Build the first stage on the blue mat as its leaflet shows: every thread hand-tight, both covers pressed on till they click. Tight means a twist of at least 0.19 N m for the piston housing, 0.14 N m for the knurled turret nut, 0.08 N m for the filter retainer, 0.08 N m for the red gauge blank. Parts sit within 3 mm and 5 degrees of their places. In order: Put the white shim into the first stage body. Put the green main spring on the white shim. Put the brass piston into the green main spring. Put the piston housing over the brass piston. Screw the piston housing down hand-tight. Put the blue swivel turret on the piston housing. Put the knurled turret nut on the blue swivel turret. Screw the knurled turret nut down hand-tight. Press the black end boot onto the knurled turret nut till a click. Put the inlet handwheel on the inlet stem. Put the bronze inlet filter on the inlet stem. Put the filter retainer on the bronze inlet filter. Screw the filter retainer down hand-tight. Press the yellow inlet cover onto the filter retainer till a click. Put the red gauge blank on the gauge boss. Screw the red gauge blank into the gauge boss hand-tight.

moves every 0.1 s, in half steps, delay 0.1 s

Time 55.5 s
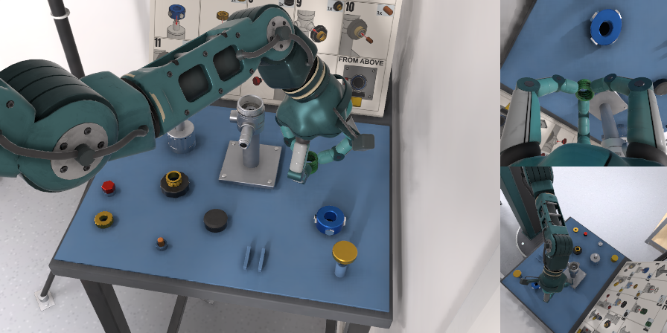C548 R522640377504600504401504489023t500482635i518510636m482510636e457575325

R477408538530528478500m506497497
R470404538528532484500m506497497
R459416526517530495500
R447440509501522511500
R440464501480512525500
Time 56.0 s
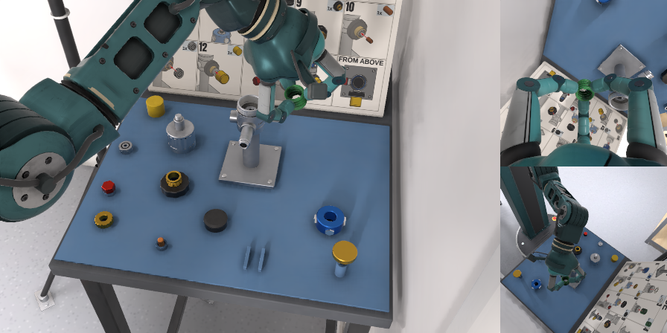C548 R515617386523595523403519516023t500482635i518510636m482510636e448581324

R440488498467502532500
R452502500469496529500
R469508501479496519500
R484508500489498511500i494497497
R493506499i494497497
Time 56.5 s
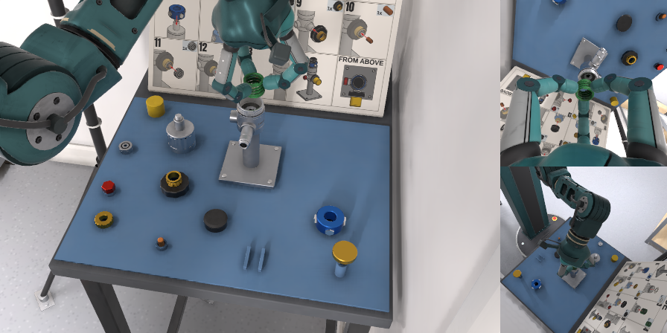C548 R501613386502600502402502518023t500482635i518510636m482510636e449574333

R498502499499500502500i494497497
Ri494497497
Ri494497497
Ri494497497
R500502500i494497497m507497496
R501508498i494497497m507497496
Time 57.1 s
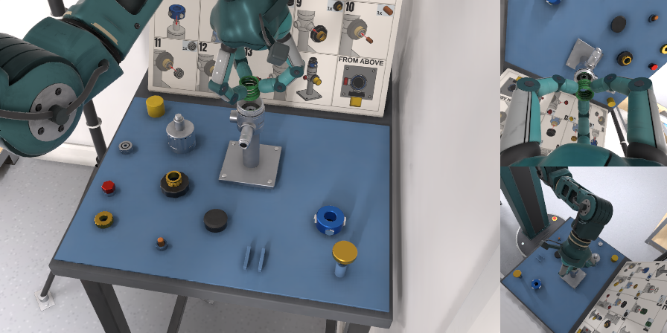C548 R500614385500600500402500518023t500482635i518510636m482510636e450573334

R502516497i494497497m506497496
R502520497i494497497
R501520498m506497497
R500518500
R499514502
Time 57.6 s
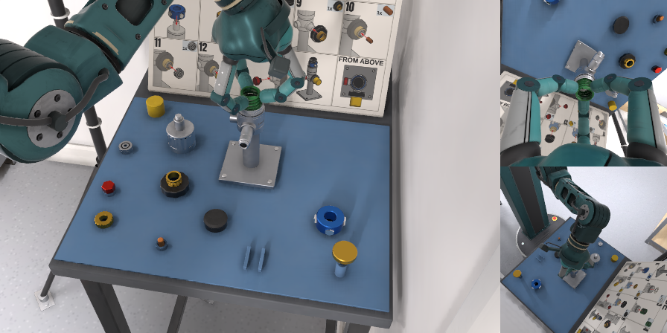C548 R501619385500600500402500518023t500482635i518510636m482510636e449574333

R500508500i494497497
Ri494497497
R498502499i494498497
hold
hold
Ri495498498m506497497
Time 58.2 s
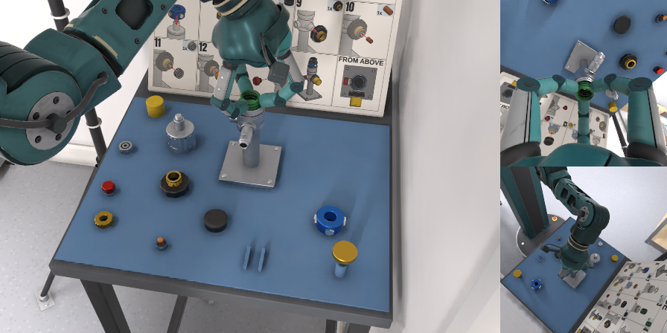C548 R501620385500600500402500518023t500482635i518510636m482510636e449574333

R500502500500498500500t500501500i498499499m502499499
Rt500499500i501500500m499500500
hold
Rt500498500i501501500m498501500
Rt500497500i502501500m498501500
Rt500495500i504502500m496503500
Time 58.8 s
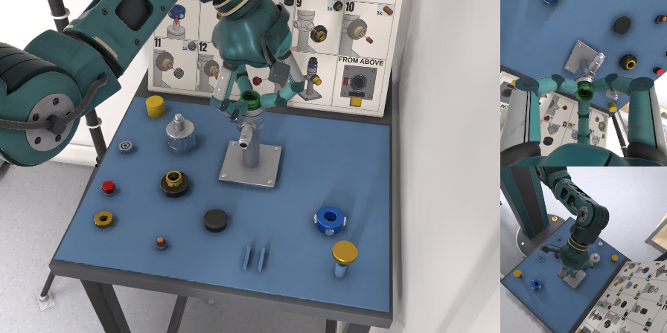C548 R501620385500600500401500517026t500480636i519511636m481511636e449575333

Rt500494500i505503500m495503500
Ri505503501m495503501
Rt500498501i502501501m498501501
R500496500t500497501i502501501m499501501
R500486500
